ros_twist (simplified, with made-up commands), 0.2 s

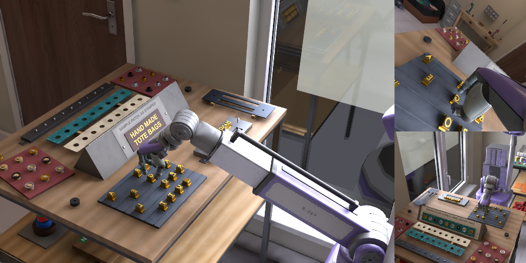R 668 192 40, 0 0 -100, 100 0 0, 10, tips 15 28 122, 15 68 123, 6 36 87, -9 31 78, -18 32 70. Base. Camera -86 1203 1021, 42 -72 -55, -86 -51 1

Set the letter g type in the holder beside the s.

twist: {linear: {x: -0.001, y: 0.003, z: -0.037}, angular: {x: 0.00, y: 0.00, z: 0.00}}
gripper: {position: 0.004}
thumb: {thumb_x: 0.000, thumb_y: 0.008, thumb_z: 0.003}
index: {index_x: 0.000, index_y: -0.008, index_z: 0.000}
middle: {middle_x: 0.000, middle_y: 0.000, middle_z: 0.000}
ring: {ring_x: 0.000, ring_y: 0.000, ring_z: 0.000}
little: {little_x: 0.000, little_y: 0.000, little_z: 0.000}
cmd_vel: {linear: {x: 0.000, y: 0.000}, angular: {z: 0.00}}
